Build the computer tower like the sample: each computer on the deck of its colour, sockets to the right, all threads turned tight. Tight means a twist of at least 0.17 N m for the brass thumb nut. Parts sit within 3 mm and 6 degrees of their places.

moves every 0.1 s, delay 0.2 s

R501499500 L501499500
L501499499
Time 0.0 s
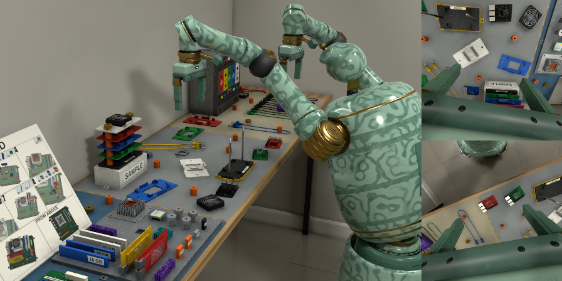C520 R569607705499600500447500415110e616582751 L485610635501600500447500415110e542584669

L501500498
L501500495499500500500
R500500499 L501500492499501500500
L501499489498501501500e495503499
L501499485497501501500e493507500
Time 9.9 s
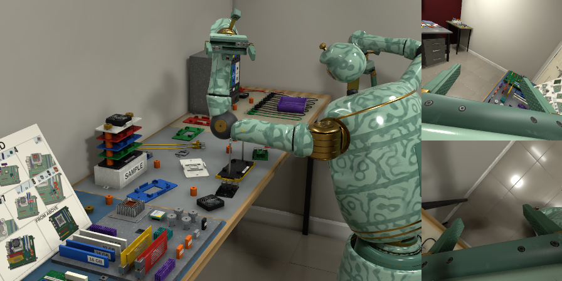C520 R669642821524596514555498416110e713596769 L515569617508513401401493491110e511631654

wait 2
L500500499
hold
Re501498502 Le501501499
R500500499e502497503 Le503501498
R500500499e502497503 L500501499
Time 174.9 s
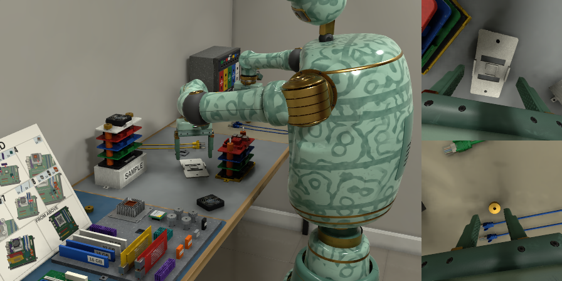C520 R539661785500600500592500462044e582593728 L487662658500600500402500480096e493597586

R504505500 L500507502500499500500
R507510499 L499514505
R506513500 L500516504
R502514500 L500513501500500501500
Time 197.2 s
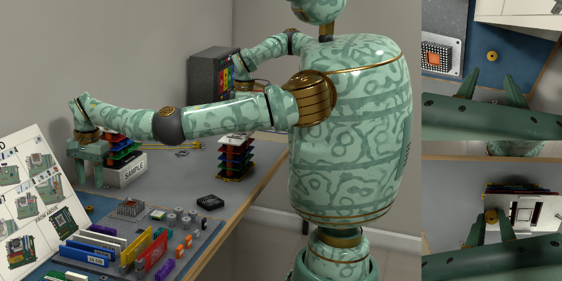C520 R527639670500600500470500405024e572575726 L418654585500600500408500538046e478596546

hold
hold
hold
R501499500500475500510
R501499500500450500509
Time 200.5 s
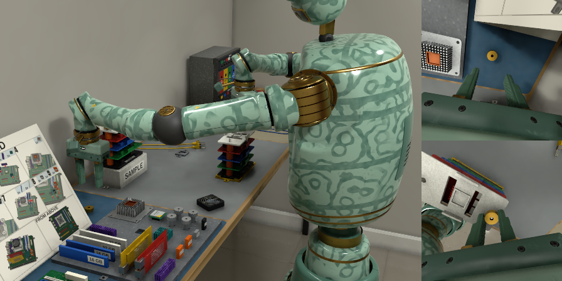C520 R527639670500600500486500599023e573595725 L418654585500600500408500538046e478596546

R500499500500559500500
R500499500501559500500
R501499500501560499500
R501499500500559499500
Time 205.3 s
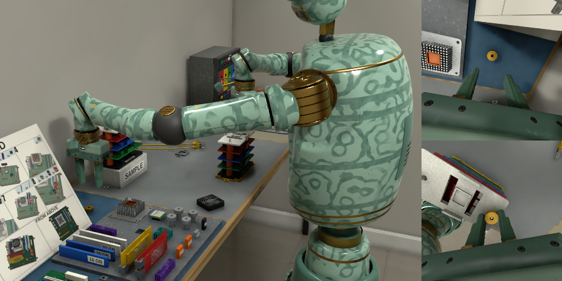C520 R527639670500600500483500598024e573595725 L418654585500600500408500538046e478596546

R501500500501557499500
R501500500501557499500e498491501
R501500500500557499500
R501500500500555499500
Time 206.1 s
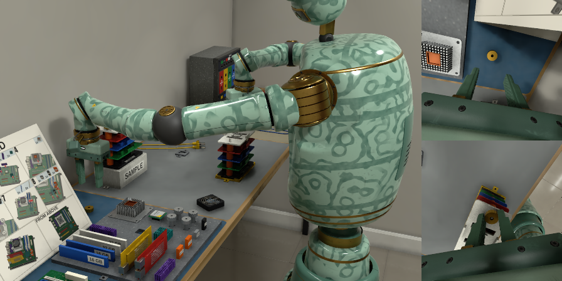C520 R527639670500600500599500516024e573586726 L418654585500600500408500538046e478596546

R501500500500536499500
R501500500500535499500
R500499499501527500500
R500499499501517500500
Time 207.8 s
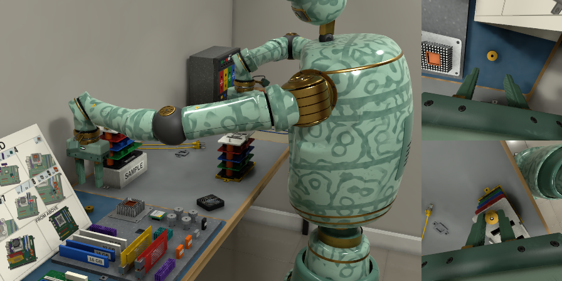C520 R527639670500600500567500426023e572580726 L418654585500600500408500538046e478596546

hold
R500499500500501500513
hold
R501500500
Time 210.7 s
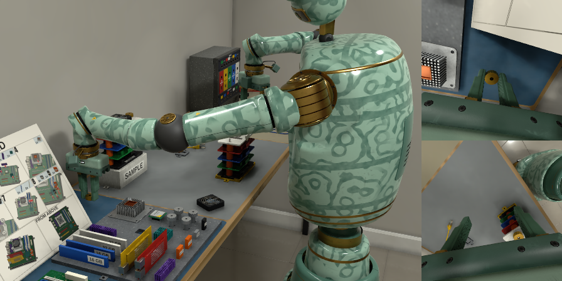C520 R537631693500600500564500423079e599577731 L418659583500600500408500538024e479598543

L540481525e499494485
L544486527
L546488528
L546488529
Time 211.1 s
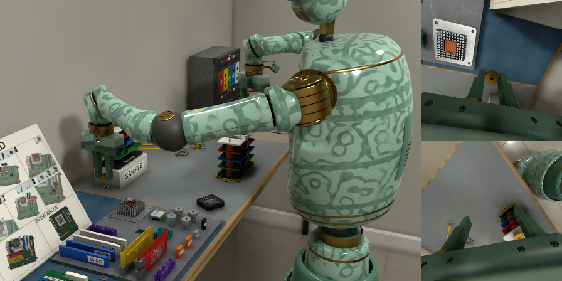C520 R537631694500600500564500423079e598577731 L431649593499600500408499538024e478596537

L546488529
L546488528
L545488528
L545488529
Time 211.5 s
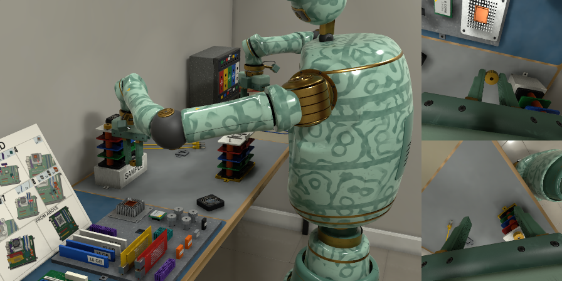C520 R537631694500600500564500423079e598577731 L450643605499600500408499538024e478594539

L546488529
L547488529
L545488528
L545488528500499500500
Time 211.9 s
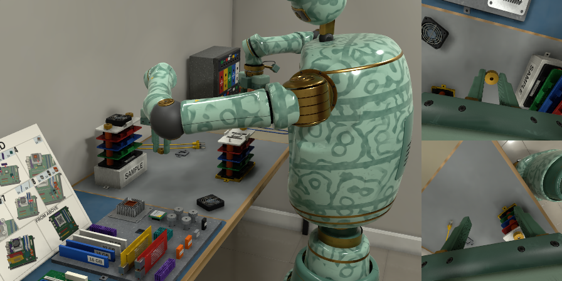C520 R537631694500600500564500423079e598577731 L469638617499600500408499538024e477589547

L546489528
L545491528e506491533
L546493528e509493536
L546495529e511493537
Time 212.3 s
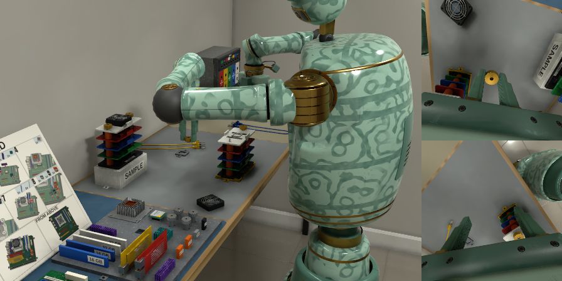C520 R537631694500600500564500423079e598577731 L489634629499600500407499537024e479584560

L545497528e514494537
L543499527e516496536
L537499523
L529500517
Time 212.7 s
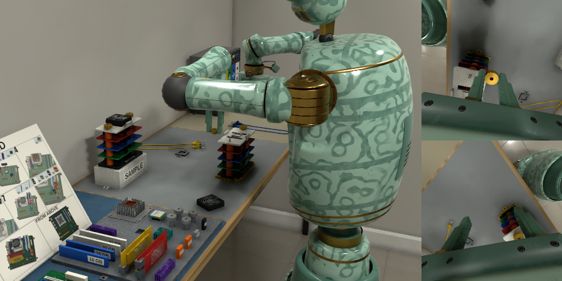C520 R537631694500600500564500423079e598577731 L508632641499600500407500537024e485581576

L515500509
L505499503
hold
hold
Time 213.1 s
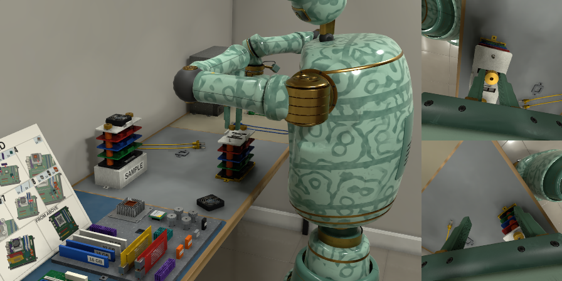C520 R537631694500600500564500423079e598577731 L518632648499600500407500537024e488580582

hold
hold
L500500499
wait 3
L498501493
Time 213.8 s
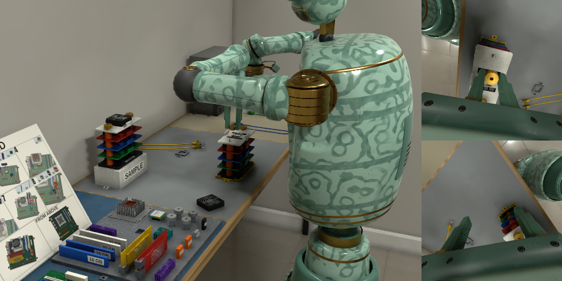C520 R537631694500600500564500423079e598577731 L518632648500600500407500537024e488580582

L495504482
L494507479500500499500
L496508486
L498509494
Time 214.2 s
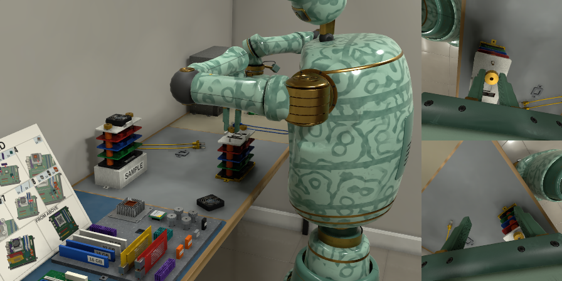C520 R537631693500600500564500423079e598577731 L516634642500600501407500537024e485581577

L500509499
L500509500
L500507500
L501505500
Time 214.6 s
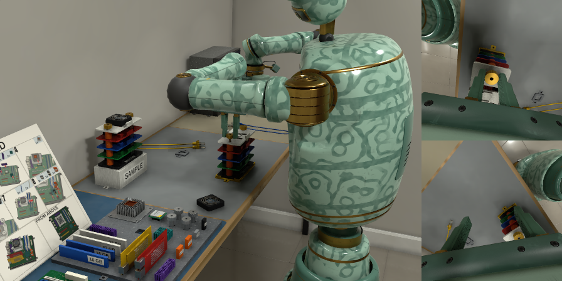C520 R537631694500600500564500423079e598577731 L516638641500600500407500538024e485584576

L501502500
hold
hold
L501501500500523500500
L501500500500546500500
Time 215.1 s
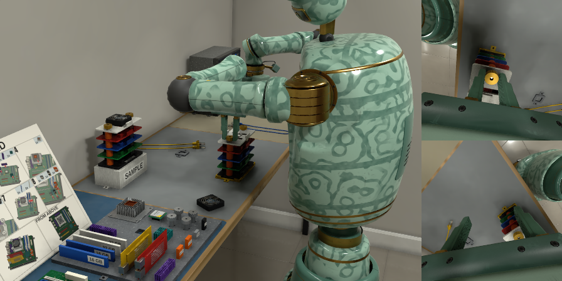C520 R537631693500600500564500423079e598577731 L516639641500600500407500538024e485585575

L501500500500555500500e503523500
L501500500500556500500
L501500500500555500500
L501500500500555500500e506522501
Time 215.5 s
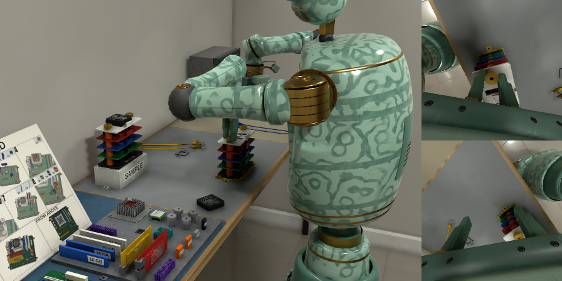C520 R537631694500600500564500423079e598577731 L515639641500600500456500590024e486592576

L501500500500555499500
L501500500500555499500
L501500500500555500500e508520502
L501500500501556500500e506515502
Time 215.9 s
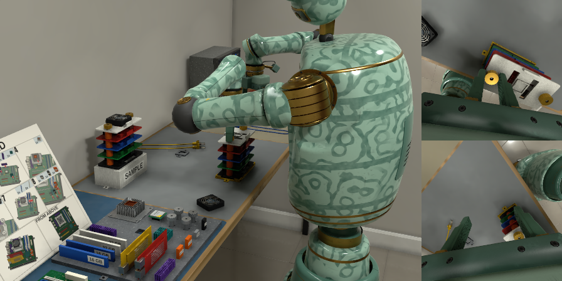C520 R537631694500600500564500423079e598577731 L515639641501600500535500594024e488600576

L501500500501556500500e503507501
L501500500500555500500e500501500
L501500500500555500500e500501500
L501499500500555500500e501502500
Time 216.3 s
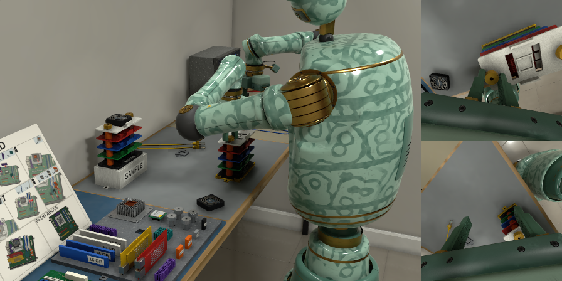C520 R537631694500600500564500423079e598577731 L516639641500600500593500538024e489604577

L501499500500555500500e501501500
L500499500500555500500e500501500
L500499500500555500500e502504500
L500499500500552500500
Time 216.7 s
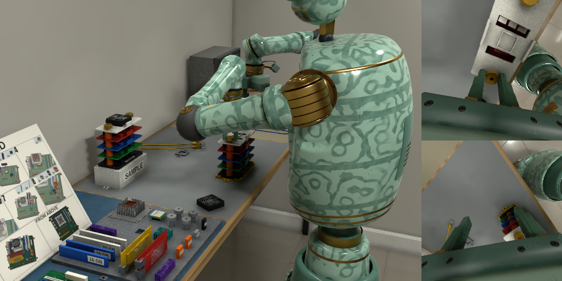C520 R537631694500600500564500423079e598577731 L516639641500600500591500459024e490605577

L501499500500533500500
hold
hold
hold
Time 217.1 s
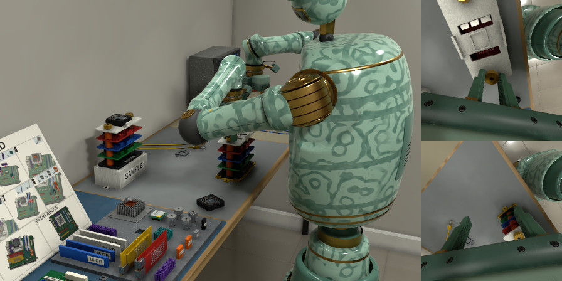C520 R537631694500600500564500423079e598577731 L516639641500600500560500420024e491607577

L500499499500476500510
L500499499500451500509
L500499499500440500500e490481497
L500500500501439500500
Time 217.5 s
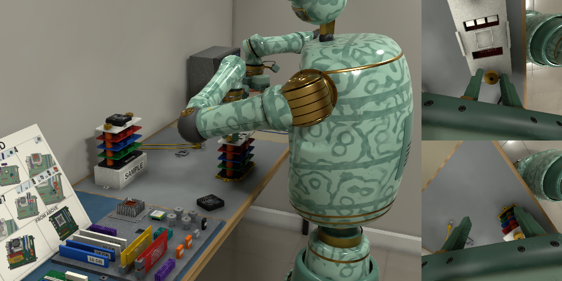C520 R537631694500600500564500423079e598577731 L516639641500600500584500445033e489603577

L500500500500440500500
L500499500500441500500
L500499499500441500500e495480498
L500500499500441500500
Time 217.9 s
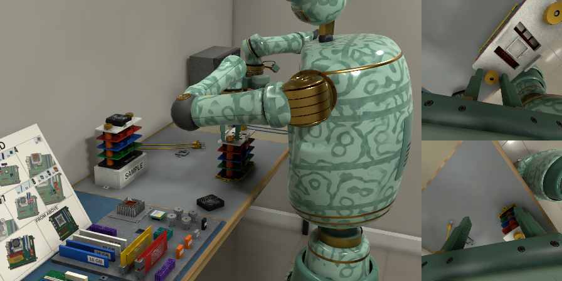C520 R537631694500600500564500423079e598577731 L516639641500600500595500531033e486594576

L500500500500440500500
L501499500501441500500
L501499499501440500500
L500499499500439500500e499481500
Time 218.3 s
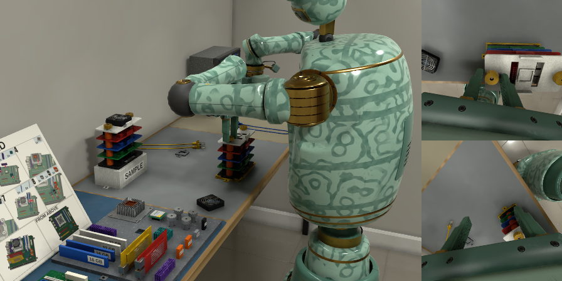C520 R537631694500600500564500423079e598577731 L516639641500600500537500593033e485585576

L500499500500441499500
L500500500500441499500
L500500499500441500500
L500499499500440500500
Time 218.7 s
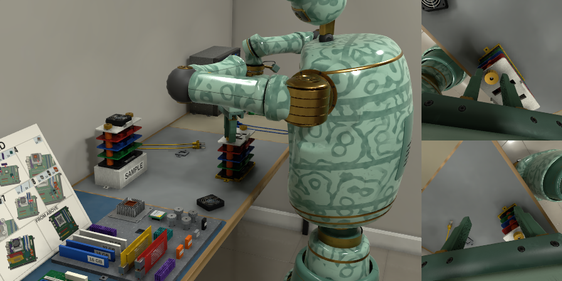C520 R537631694500600500564500423079e598577731 L516639641501600500451500587033e484576576

L501499499500440500500
L500500500500440500500
L500500500500439500500
L500499499500440500500
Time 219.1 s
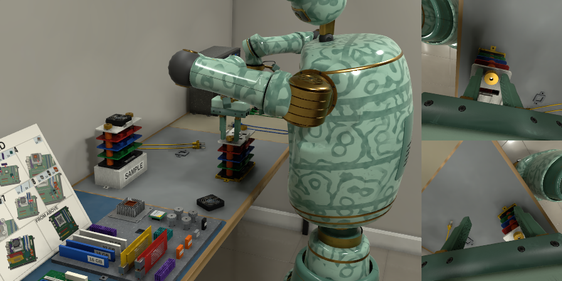C520 R537631694500600500564500423079e598577731 L516639641500600500401500517033e486566577

L500499499500441500500
L500499500500440500500
L500499500501441500500
L501499500501440500500
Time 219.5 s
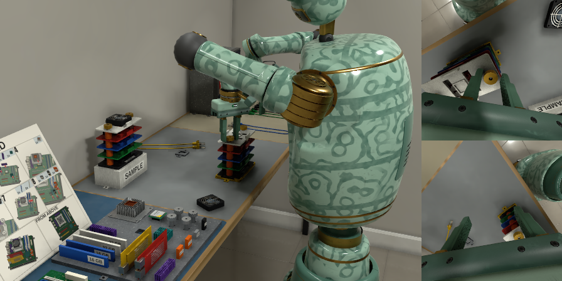C520 R537631694500600500564500423079e598577731 L516639641500600500425500434033e490555579

L500499499500441500500
L500500499500449500486
L500500500500488500500
L501499500500530499500
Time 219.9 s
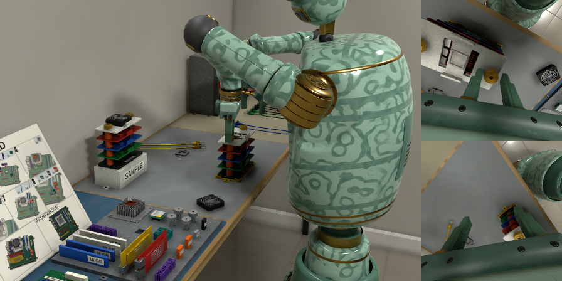C520 R537631694500600500564500423079e598577731 L516639641500600500499500400032e496546582

L500499500500552499500
L500499500500557500500
L500499499500556500500
L501499499500555500500
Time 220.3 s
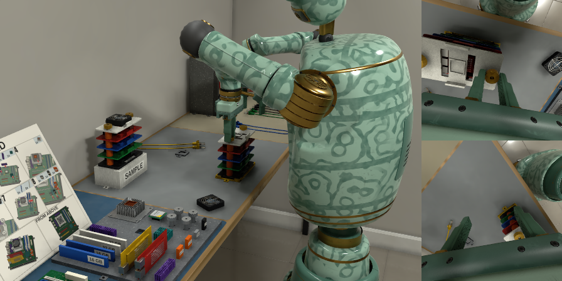C520 R537631694500600500564500423079e598577731 L516639641501600500443500418024e491553580

L500499499500556500500
L500499499500556500500
L500499498500555500500
L500499498500555500500
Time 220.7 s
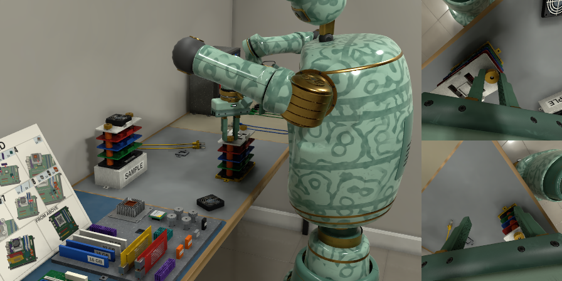C520 R537631694500600500564500423079e598577731 L516639641501600500401501486024e487563578

L500499499500555500500
L500499499500555500500
L500499500500556500500
L500499500500556500500
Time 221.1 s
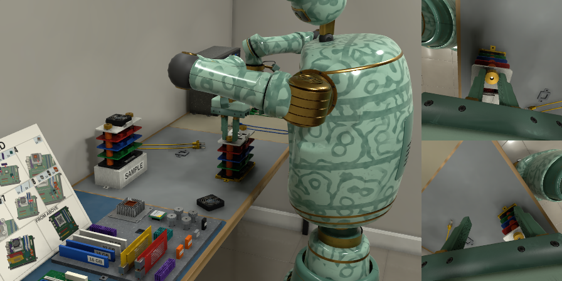C520 R537631694500600500564500423079e598577731 L516639641501600500422501563023e485572576

L500499500500556500500
L501499500500555500500
L501499500501556500500e500523499
L501499500501555500500
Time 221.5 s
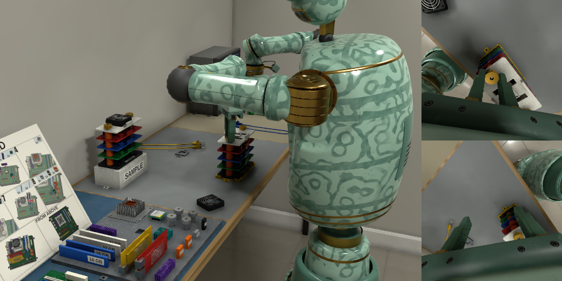C520 R537631694500600500564500423079e598577731 L516639641501600500493501600023e484580576

L501499500500555500500
L501499500500555500500
L501499500500556500500e504523500
L501499500501552500500
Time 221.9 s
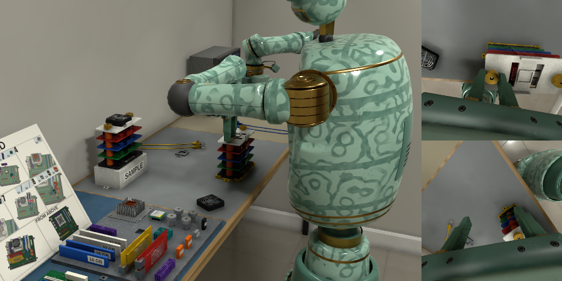C520 R537631694500600500564500423079e598577731 L516639641500600500568500574023e485589576

L501499500501532500500
L501499500500512500500
hold
hold
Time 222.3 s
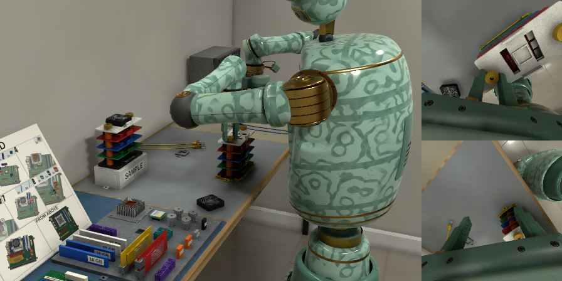C520 R537631694500600500564500423079e598577731 L516639641500600500595500532023e486595576

L501499500500477500510
L500499500500454500500
L500499499500445500500
L500500499500444500500e497482499
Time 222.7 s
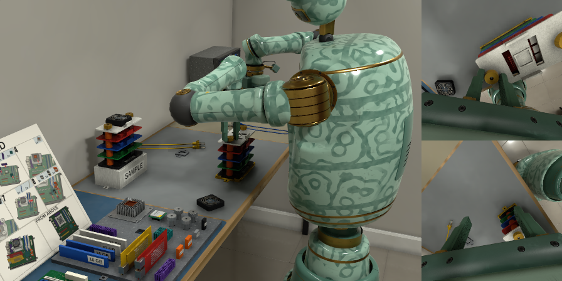C520 R537631694500600500564500423079e598577731 L516639641500600500580500560033e485591576

L500500499500445500500
L500499500500445500500
L500499500500445500500
L500499499500445500500
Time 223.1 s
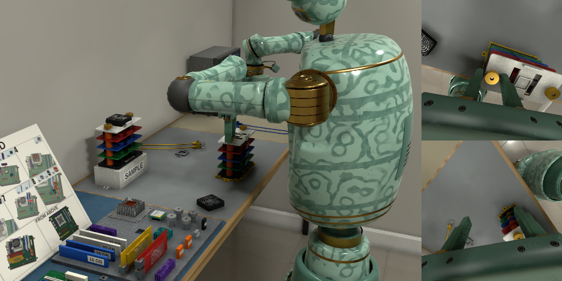C520 R537631694500600500564500423079e598577731 L516639641500600500510500599033e484582576

L500500499500445500500
L500500499500445500500e501482500
L500499500500444500500
L501499500500445500500
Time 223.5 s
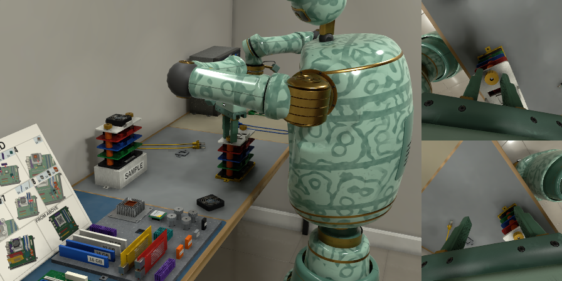C520 R537631694500600500564500423079e598577731 L516639641500600500434500575033e485573576

L500499500500445500500
L500499499501446500500
L500499499501444500500
L500500499500445500500
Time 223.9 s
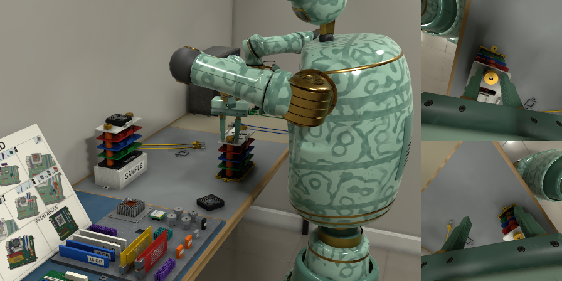C520 R537631694500600500564500423079e598577731 L516639641500600500400500503033e487564577

L500500500500445500500
L500499500500445500500
L500499499500445500500
L500499499500445500500
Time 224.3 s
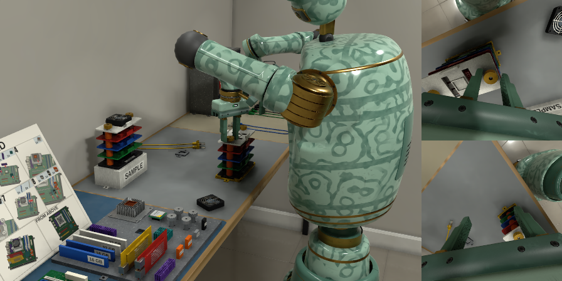C520 R537631694500600500564500423079e598577731 L516639641500600500430500429033e491555579

L500499500501444500500
L500499500501452500486
L501500499500491500500
L501500499500532500500
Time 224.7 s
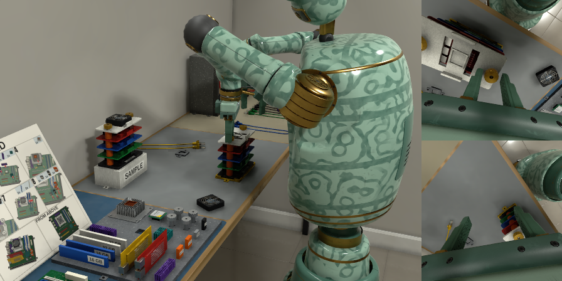C520 R537631694500600500564500423079e598577731 L516639641500600500501500400023e496546582

L501500499500552499500
L501500499500556500495
L501500499500557500500
L501500499499556500500
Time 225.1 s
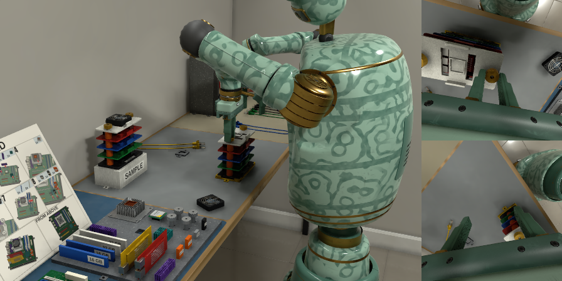C520 R537631694500600500564500423079e598577731 L516639641500600501444501417023e491553580

L500500499499556500500
L500500498500557500500
L500500498500556500500
L500500498499556500500
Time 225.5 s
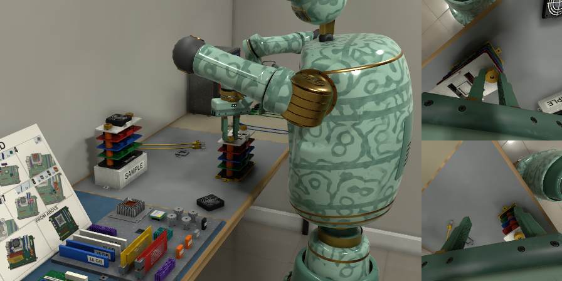C520 R537631694500600500564500423079e598577731 L516639641500600501401501485023e487563578

L499500499499556500500
L499500499500556500500
L499500498500555500500
L499500499500555500500
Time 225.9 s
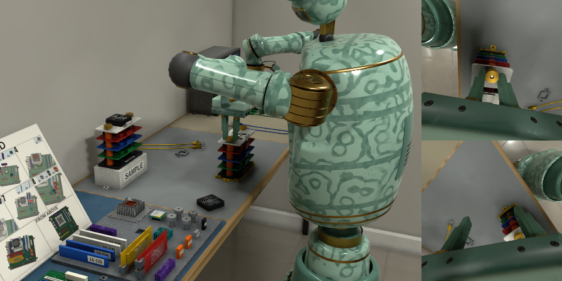C520 R537631694500600500564500423079e598577731 L516639641501600500422501563023e485572576

L499500499500556501500e498524498
L499500499500556501500
L499499499500556500500
L499499500500555500500
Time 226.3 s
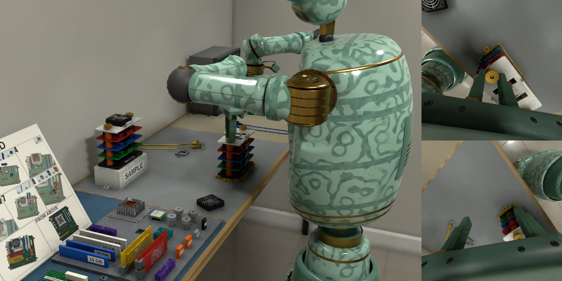C520 R537631694500600500564500423079e598577731 L516639641501600500493500600023e484581576

L500499500500555500500
L500499500500556500500e503523500
L500500500500555500500
L500500501501551500500
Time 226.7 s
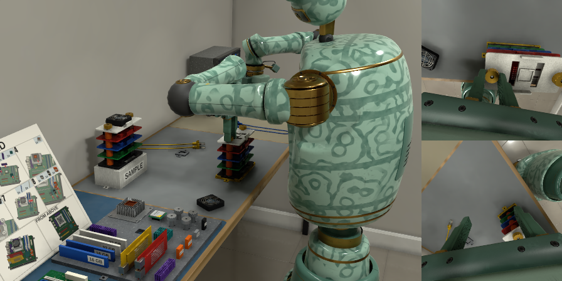C520 R537631693500600500564500423079e598577731 L516639640501600500568500573023e485590576

L501499501501533500500
hold
L501499501
hold
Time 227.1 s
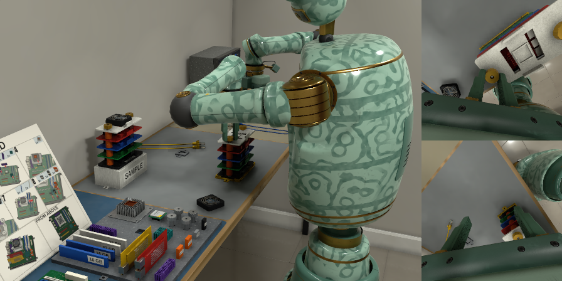C520 R537631693500600500564500423079e598577731 L516639640501600500595499532023e486595576

L501499501500496500510
L501499501500477500500
L501500500500456500500
L500500499500446500500e496482498
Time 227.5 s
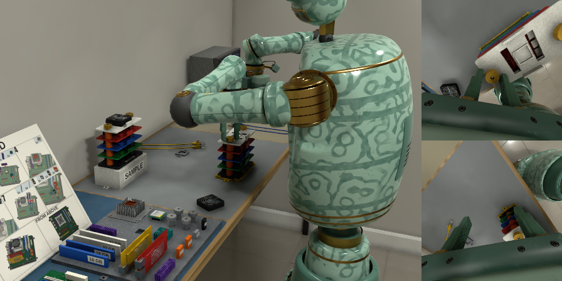C520 R537631694500600500564500423079e598577731 L516639641501600500590500544033e486593576

L500499499501444500500
L500499500500444500500
L500499500500445500500
L500500500500444500500e500482501
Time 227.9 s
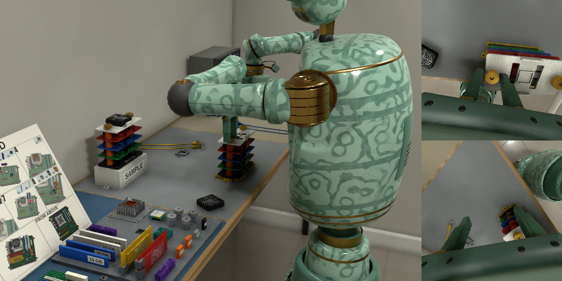C520 R537631694500600500564500423079e598577731 L516639641501600500530500595033e484585575

L500500499500444500500
L500499499500445500500
L500499499500446500500
L501499500500445500500
